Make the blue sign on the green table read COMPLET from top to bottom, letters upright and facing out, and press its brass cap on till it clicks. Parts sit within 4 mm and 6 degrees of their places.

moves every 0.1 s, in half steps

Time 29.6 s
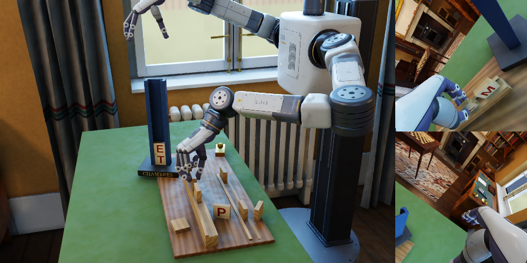C523 R457547564500600500402500479096t515488623i521606624m504606625r487607622l472604602e503526646 L491630485505597475598500518010t515467624i524442626m506442626r490460566l478461560e584576459

L500498500t500498499i500502499m500501499
L500486500t501490497i499503498m500502498r500500498l501500498
L498468502500502500500t502482494i499505497m499504497r500500497
L495442509500514500500t502483494i498507497m499507497r500500497l501500497
L492426517500530500500i498509497m499508497r500500497
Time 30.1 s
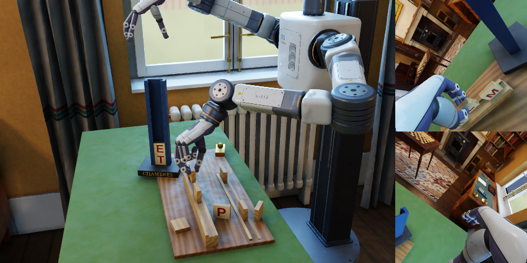C523 R457547564500600500402500479096t515488623i521606624m504606625r487607622l472604602e503526646 L490622486504597474599500513007t516465624i524442625m506443625r490460563l479461557e584574458

L486416525500544500500t501485495r500500497l501500497e505464493
L485416530500554500500r500500497e502466496
L481416532500558500500r500500497l500500498
L481418532500560500500r500500497l500500498
L481418534500560500500
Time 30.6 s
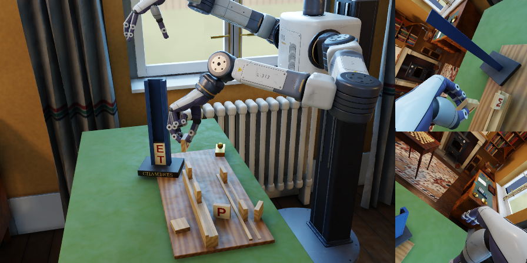C523 R457547564500600500402500479096t515488623i521606624m504606625r487607622l472604602e503526645 L486602493492596475595500467007t515465624i523443626m506443625r491460559l479461553e584567457

L481416534500562500500r500499498l500499498
L479418534502562500500
L479420534500560500500
L477424536500560500500r499499499l500499499
L476424539500562500500
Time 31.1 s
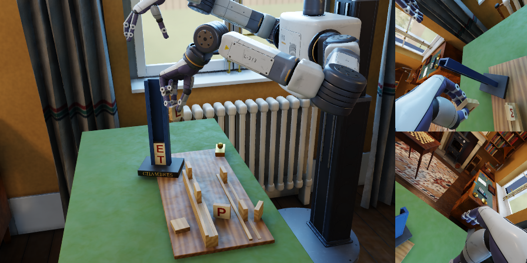C523 R457547564500600500402500479096t515488623i521606624m504606625r487607622l472604602e503526645 L480582502480596482566500425007t515465624i523443626m506443625r490459557l479459552e575563460

L474426541500562500500
Re500498500 L472430545500560500500r500499499l500499499e425472537
L468434547500560500500e422466544
L467438551500560500500
L463442556500560500500
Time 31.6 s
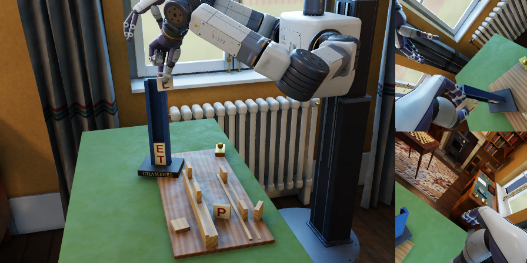C523 R457547564500600500402500479096t515488623i521606624m504606625r487607622l472604602e503526646 L472566514474597495521500402007t515465624i523443626m506443625r490458556l478458551e557557469

L463448558500558500500
L465460554500552500500
L472474545498544500500
L481496528498530500500
L489510515498516500500
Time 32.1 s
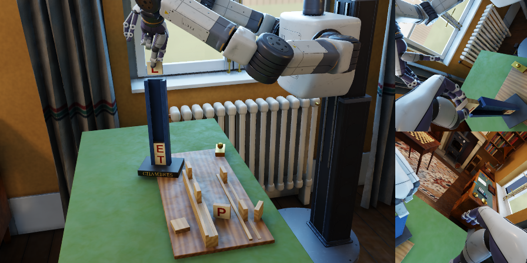C523 R457547564500600500402500479096t515488623i521606624m504606625r487607622l472604602e503526646 L466559525474597504484500401007t515465624i523443626m506443625r490458556l478458551e540550485

L494514505500506500500
hold
hold
hold
L500502502502502500500
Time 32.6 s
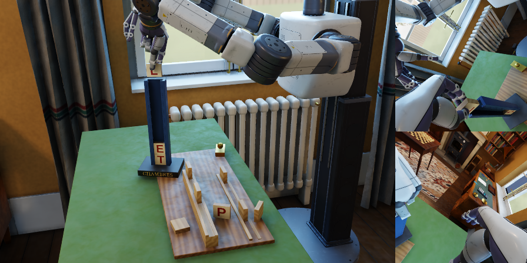C523 R457547564500600500402500479096t515488623i521606624m504606625r487607622l472604602e503526646 L465560525474597504483500402007t515465624i523443626m506443625r490458556l478458551e539551486

L500506500504504500500
L498510500506506499500
L498514500506504499500
L500516502
L500518500
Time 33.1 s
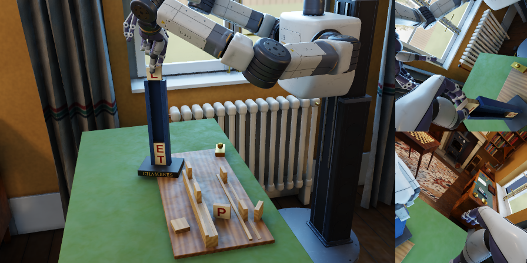C523 R457547564500600500402500479096t515488623i521606624m504606625r487607622l472604602e503526646 L465563526475596509480503402007t515465624i523443626m506443625r490458556l478458551e539553486

L500524500
L500526500
L500518500
L500508500
hold
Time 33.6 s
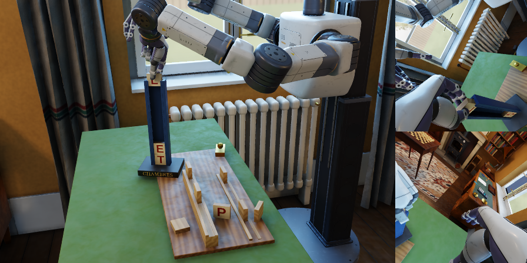C523 R457547564500600500402500479096t515488623i521606624m504606625r487607622l472604602e503526646 L465567526475596509480503402007t515465624i523443626m506443625r490458556l478458551e539556485

hold
Lt500492498i499505498m500504498
L500502500t501500500i500499500m500501500
Lt500502500i500498500m500498500
L500500500t500504500i500496500m500496500
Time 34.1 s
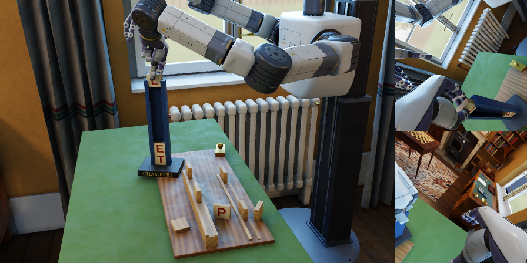C523 R457547564500600500402500479096t515488623i521606624m504606625r487607622l472604602e503526646 L465568526475596509480503402011t515467624i523441626m506441626r490458556l478458551e539556485

L500490498t500508500i500491500m500490500r500501502l500501501
L499482494m500491500r500502506l501502505
L498484478t500503500m500495500r500500505l500501504
L496496462r500500503l501502504
L496506454500502500500r500500502l501501504e504490496
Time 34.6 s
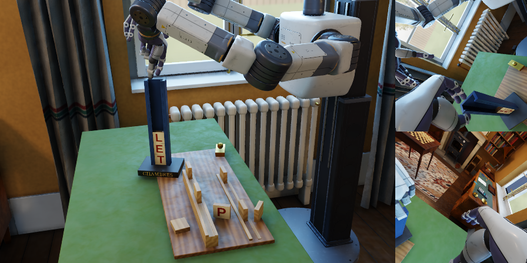C523 R457547564500600500402500479096t515488623i521606624m504606625r487607622l472604602e503526646 L465565522475596509480504402026t515474624i523432626m506433626r490459561l478460555e539554485

L498514454r500500502l501501504
L503522451r500500502
L515534446498500500500r500500502
L528550435498502500500r500500502
L540562430
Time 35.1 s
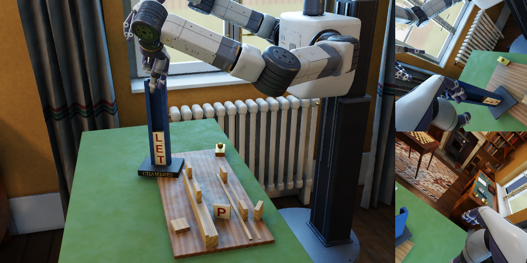C523 R457547564500600500402500479096t515488623i521606624m504606625r487607622l472604602e503526646 L467572509475596508478503402026t515473624i523432626m506433626r490459565l479461559e544557480

L547570427r500501501
L551574429498502500500r500501501e563538448
L554574431
L556574434498502498500
L556574434500502498500
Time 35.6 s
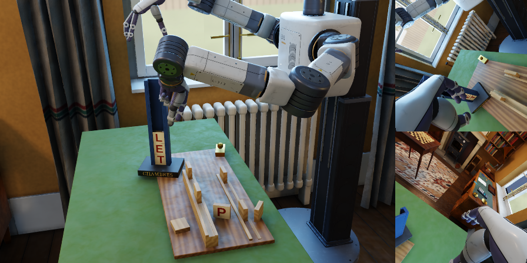C523 R457547564500600500402500479096t515488623i521606624m504606625r487607622l472604602e503526646 L479590492475596508477502403026t515473624i523432626m506433626r490460566l479461559e558567468

L556574436
L558576436500502500500
L558574436498504500500
L558574436e558514476
L556574436
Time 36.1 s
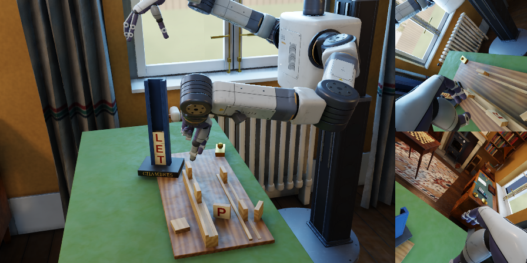C523 R457547564500600500402500479096t515488623i521606624m504606625r487607622l472604602e503526646 L495610475475596508475501403026t515473624i523432626m506433626r490460566l479461559e574573462

L556576436
L556574436498502500500
L553568441
L545558447498502498500
L534544461500502498500
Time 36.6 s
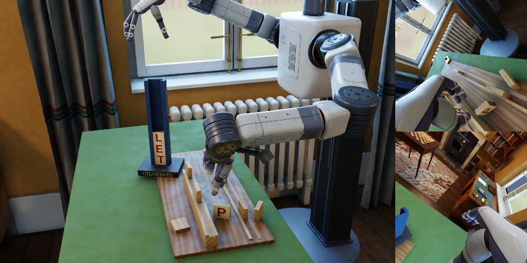C523 R457547564500600500402500479096t515488623i521606624m504606625r487607622l472604602e503526646 L507626461475597507474500404026t515473624i523432626m506433626r490460566l479461559e585576459

L524532474
L513518487
hold
hold
hold
L498508500t500498500i500502500m500502500
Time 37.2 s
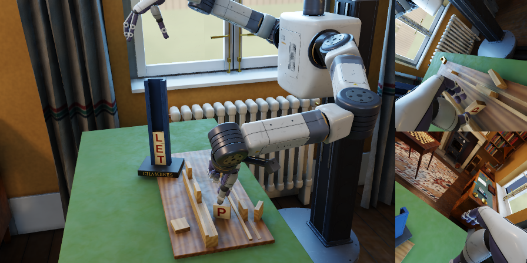C523 R457547564500600500402500479096t515488623i521606624m504606625r487607622l472604602e503526646 L510629458475597507473500404026t515473624i523432626m506433626r490460566l479461559e586577458

L496520500t500493499i500505499m500504499r500499499l500500499
L496530502t500498499i500502499m500502499r500499500l500500501
L498530502t501492498i500505499m500504498r500500499l500499499
L500528502t500500501i500501500m500501500r500500501l500500501
L500524500t500495499i500503499m500503499r500500499l500500499
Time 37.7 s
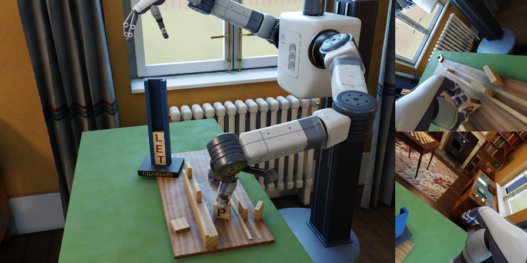C523 R457547564500600500402500479096t515488623i521606624m504606625r487607622l472604602e503526645 L509636459476597507473500404015t516467623i523438625m506437624r490460566l479461559e585579459

L500516500t501490497i499505499m500505499r500500497l501500497
Lt499504501i500498501m501498501r500500501l500500501
Lt499508502i500496501l500500502
Lt499509502i501496501m500496501l500500502
Lt500503501m500499501
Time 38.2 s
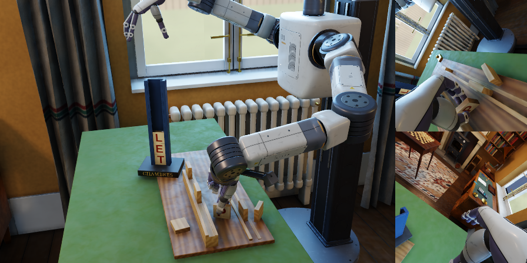C523 R457547564500600500402500479096t515488623i521606624m504606625r487607622l472604602e503526646 L509637459475597507473500404021t515472624i524435625m506435625r490460566l479461560e585580459

hold
hold
Lt500493500i500506500m500506500
L500502500
Lt500493500i500506500m500506500
Lt500494500i500506500m500506500
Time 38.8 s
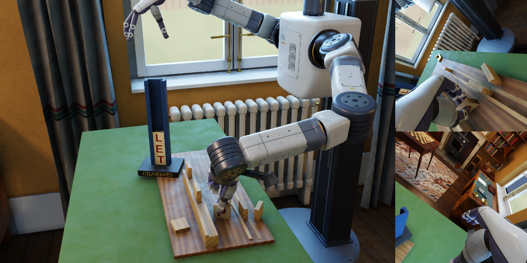C523 R457547564500600500402500479096t515488623i521606624m504606625r487607622l472604602e503526646 L509637459475597507473500404010t515466625i524441626m507441626r490460566l479461560e585580459

Lt500498499i499502499m500502499
L500498500t501491497i499504498m499504497r500500499l500500499
L500486498t502484494i498506497m499506496r500500497l500500497
L498466502t502481493i498508497m499508496l501500497e504482496
L497442512r500500497
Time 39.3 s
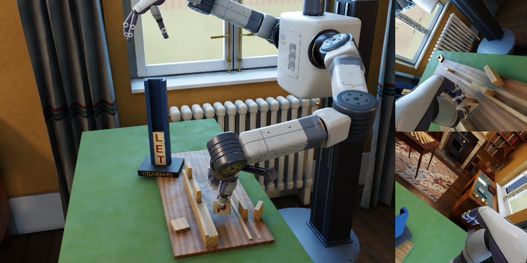C523 R457547564500600500402500479096t515488623i521606624m504606625r487607622l472604602e503526646 L509633459476597507473500404007t515464624i523442625m506442625r490460563l479461557e585579459

L495424529i499509497m500509496r500500497l501499497
L490412545500498500500
L487406557r500500497l500500498
L484402564500496500500r500500497l500500498
L482402566
